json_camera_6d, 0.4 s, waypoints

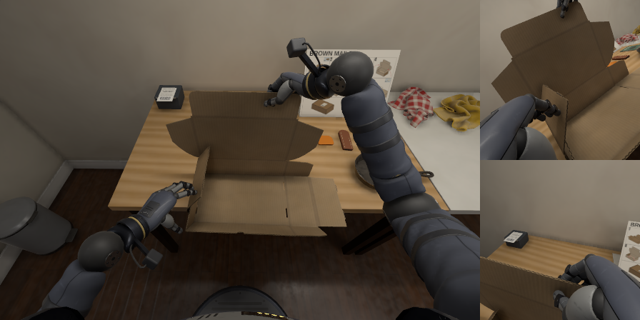R 73 -145 548, -57 48 67, 4 -79 61, 0, tips 18 52 117, 21 63 125, 4 62 124, -12 62 121, -27 63 110. L -153 140 581, 36 31 88, -29 93 -21, 96, tips 15 13 123, 20 -99 126, 4 -107 125, -12 -106 121, -28 -104 102. Base. Head 0 52. Camera 1464, 0 -62 -79
{"right": {"position": [0.073, -0.145, 0.548], "rotation": [-0.821, -0.371, -0.434, 0.039, -0.794, 0.606], "gripper": 0.000, "thumb": [0.018, 0.052, 0.117], "index": [0.021, 0.063, 0.125], "middle": [0.004, 0.062, 0.124], "ring": [-0.012, 0.062, 0.121], "little": [-0.027, 0.063, 0.110]}, "left": {"position": [-0.153, 0.140, 0.581], "rotation": [0.889, 0.181, -0.420, -0.289, 0.935, -0.208], "gripper": 0.096, "thumb": [0.015, 0.013, 0.123], "index": [0.020, -0.099, 0.126], "middle": [0.004, -0.107, 0.125], "ring": [-0.012, -0.106, 0.121], "little": [-0.028, -0.104, 0.102]}, "base": [0.000, 0.000, 0.000], "head": [0.001, 0.906]}

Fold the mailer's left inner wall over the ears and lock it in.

{"right": {"position": [0.073, -0.143, 0.550], "rotation": [-0.821, -0.379, -0.426, 0.043, -0.786, 0.617], "gripper": 0.000, "thumb": [0.020, 0.075, 0.102], "index": [0.020, 0.047, 0.119], "middle": [0.005, 0.048, 0.117], "ring": [-0.012, 0.055, 0.119], "little": [-0.027, 0.062, 0.110]}, "left": {"position": [-0.123, 0.172, 0.608], "rotation": [0.958, 0.226, -0.177, -0.238, 0.970, -0.047], "gripper": 0.096, "thumb": [0.015, 0.012, 0.123], "index": [0.022, -0.097, 0.126], "middle": [0.004, -0.106, 0.125], "ring": [-0.013, -0.107, 0.121], "little": [-0.028, -0.104, 0.102]}, "base": [0.000, 0.000, 0.000], "head": [-0.002, 0.906]}
